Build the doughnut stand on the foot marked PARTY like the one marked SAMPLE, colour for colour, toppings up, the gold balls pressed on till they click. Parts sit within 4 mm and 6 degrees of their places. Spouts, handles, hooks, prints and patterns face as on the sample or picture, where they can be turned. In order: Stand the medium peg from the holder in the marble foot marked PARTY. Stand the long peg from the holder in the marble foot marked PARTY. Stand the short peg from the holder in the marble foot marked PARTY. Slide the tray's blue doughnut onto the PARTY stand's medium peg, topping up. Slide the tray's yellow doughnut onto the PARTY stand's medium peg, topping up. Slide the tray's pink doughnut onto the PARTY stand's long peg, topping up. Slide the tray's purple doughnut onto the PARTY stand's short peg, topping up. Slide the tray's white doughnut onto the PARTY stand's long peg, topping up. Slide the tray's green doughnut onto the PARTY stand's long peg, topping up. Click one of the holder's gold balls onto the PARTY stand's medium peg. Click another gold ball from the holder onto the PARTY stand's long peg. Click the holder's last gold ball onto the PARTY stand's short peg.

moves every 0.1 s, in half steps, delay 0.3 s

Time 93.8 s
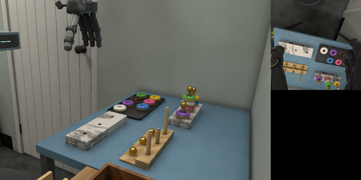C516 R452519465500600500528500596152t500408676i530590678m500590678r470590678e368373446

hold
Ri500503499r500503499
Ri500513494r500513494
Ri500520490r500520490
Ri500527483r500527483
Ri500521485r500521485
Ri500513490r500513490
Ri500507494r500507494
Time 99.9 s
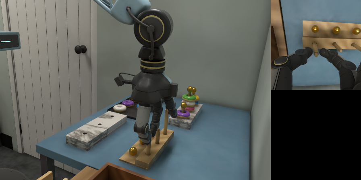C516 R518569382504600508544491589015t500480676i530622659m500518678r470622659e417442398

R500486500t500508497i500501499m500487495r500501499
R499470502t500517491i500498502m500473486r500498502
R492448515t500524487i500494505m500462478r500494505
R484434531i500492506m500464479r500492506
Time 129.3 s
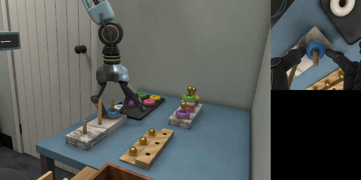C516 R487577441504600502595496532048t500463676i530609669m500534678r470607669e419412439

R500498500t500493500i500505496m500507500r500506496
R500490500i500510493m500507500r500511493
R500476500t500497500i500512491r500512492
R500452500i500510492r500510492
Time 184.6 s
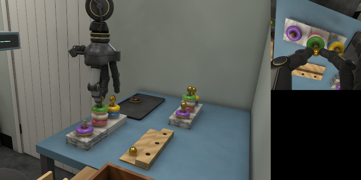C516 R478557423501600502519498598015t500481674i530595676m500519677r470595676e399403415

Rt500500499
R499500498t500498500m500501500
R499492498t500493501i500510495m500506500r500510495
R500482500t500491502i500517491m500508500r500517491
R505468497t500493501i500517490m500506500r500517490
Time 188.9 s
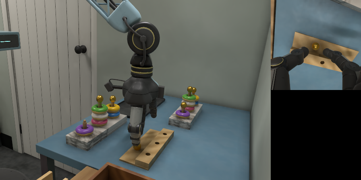C516 R510576395500600502520498598035t500470676i530625657m500528678r470624657e418437403

R500520500t500508500m500492500
Rt500510500m500490500
Rt500510500m500489500
Rt500504499i500498501m500494498r500499501
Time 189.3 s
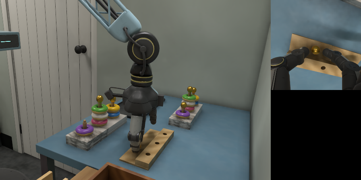C516 R511582395500600502520498598030t500472675i530625657m500526678r470624657e420441402

Rt500509496i500493506m500485493r500494505
R500500500t500515493i500493506m500475488r500493506
R500488500t500517493i500492506m500474488r500492506
R500474500t500518493i500492506m500473488r500492506
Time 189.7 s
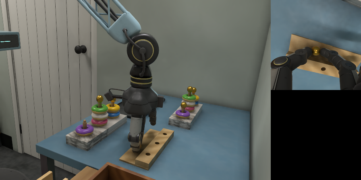C516 R510583395500600502520498598018t500479676i530623658m500520678r470624658e420442402

R498448501i500492506r500492506
R494426502500498500500i500492505r500492505
R488410503500494500500i500492505r500492505
R479406506501490502500i500492505r500492505
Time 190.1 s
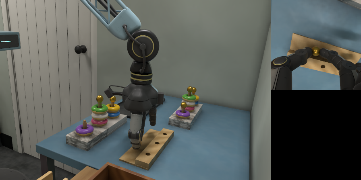C516 R510579395500600502520498598016t500480675i530613666m500519677r470614665e419440402

R463408508501484502500i500492505r500492505e449432495
R447416512501478502500i500492504r500492504
R432436516502472499500
R424458518502466499500i500496502r500496502
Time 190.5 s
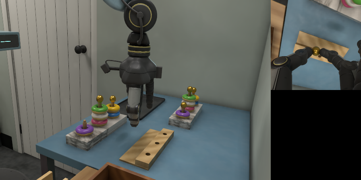C516 R507560396500600502514498599016t500480675i530604672m500519677r470604672e413427404

R418478518501464502500i500497501r500496501
R416492520501466502500
R416508520501466502500
R418518520501466502500
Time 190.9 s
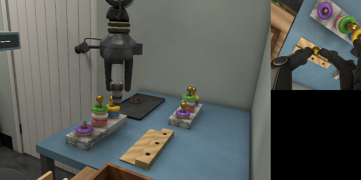C516 R492548399501600501491499600016t500480675i530597676m500519677r470597675e399412402

R432536516502470501500
R448550514502476501500
R469546508501486502500
R486532504
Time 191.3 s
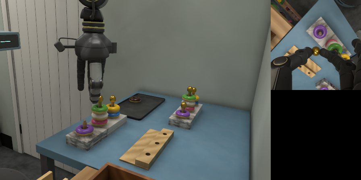C516 R474550403500600501466499594016t500480675i530595676m500519677r470594676e389404401

R496516501
hold
hold
hold
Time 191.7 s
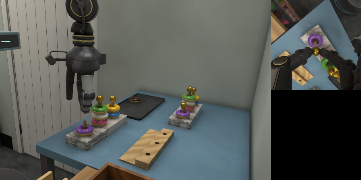C516 R469559405500600501458499591016t500480675i530595676m500519677r470594676e389406399

hold
R502510499
R504522499
R503528497
R501528498
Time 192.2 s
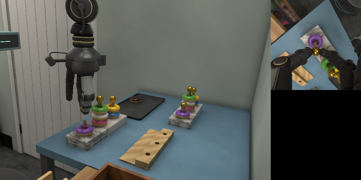C516 R469559405499600501458499591016t500480675i530595676m500519677r470594676e389406399

R500522500
R501516502
R500512500
R500510500
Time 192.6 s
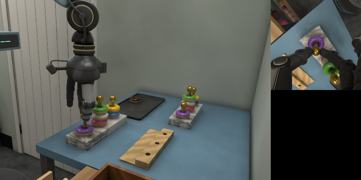C516 R469565404499600502459498591016t500480675i530595676m500519677r470594676e392410398

R500506500
hold
hold
R500506500t500526487i500502499m500461478r500502500
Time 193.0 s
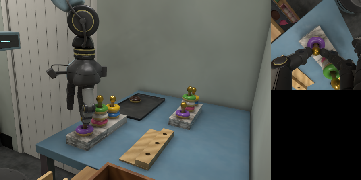C516 R469567405499600501459498591016t500480675i530595676m500519677r470594676e394411397

R500510500t500532483i500501500m500452471
R500514500t500533483m500452470r500501500
R499518498t500532483r500499500
R499522498i500499500
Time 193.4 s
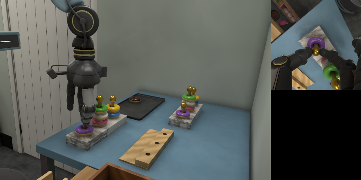C516 R469568405499600501459498591015t500480675i530595676m500519677r470596676e394411397

R498526501
hold
hold
hold
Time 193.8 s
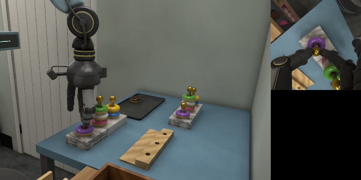C516 R469568404500600501459499591014t500481674i530595676m500519676r470595676e394412397

R498510499t500516493m500472488
R498500499t500499500m500499500
R500500500m500500501
Rm500500499
Rt500500499m500500499
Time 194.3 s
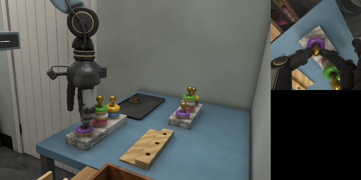C516 R469568404499600502459498591015t500481674i530595676m500519677r470595676e394412397

R500500500t500499500i500502499r500502499
Rt500495500i500504498m500504500r500504498
R500492500t500492501i500514492m500506501r500516492
R500480500t500492501i500517491m500506501r500520489
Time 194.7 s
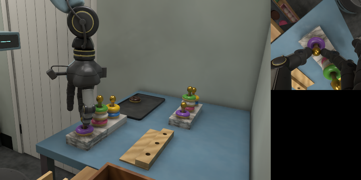C516 R469568404499600501459498591020t500479674i530595676m500522677r470595676e394412397

R500458500t500495501i500520487m500503501r500516490
R498438501t500497501i500515489m500502501r500513490
R495420503t500495501i500511492m500505501r500509492
R486412508t500492501m500508500r500507494
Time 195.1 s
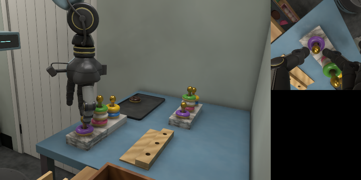C516 R469565405499600501459498591032t500472675i530610668m500527678r470612667e393410398

R478408512i500503498
R473410514t500495500
R473418514
R474428513
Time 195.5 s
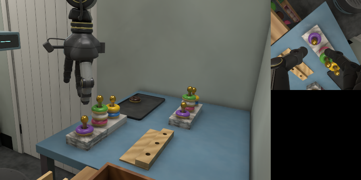C516 R467547406500600501458499591044t500466676i530624657m500533678r470623658e384401401

R482448509
R489468507
R497486503
hold
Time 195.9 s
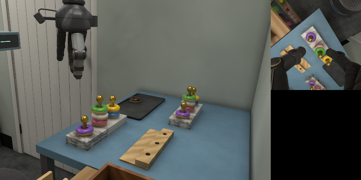C516 R461530408500600501458499591050t500463676i530625657m500536678r470624657e372389408

R500500500
hold
hold
hold
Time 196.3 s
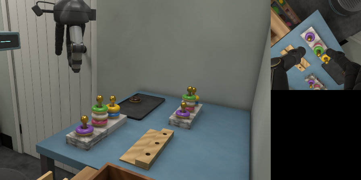C516 R460527409499600501458499591050t500462676i530625657m500536678r470624657e370387409

hold
hold
hold
hold
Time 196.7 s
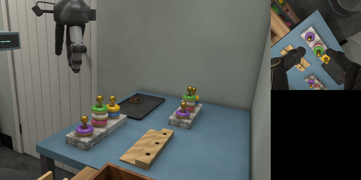C516 R460527409499600501458499591050t500462676i530625657m500536678r470624657e370387409

hold
hold
hold
hold
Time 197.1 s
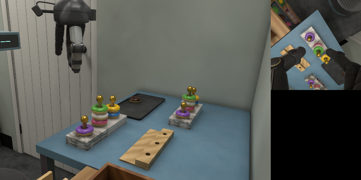C516 R460527409499600501458499591050t500462676i530625657m500536678r470624657e370387409

done
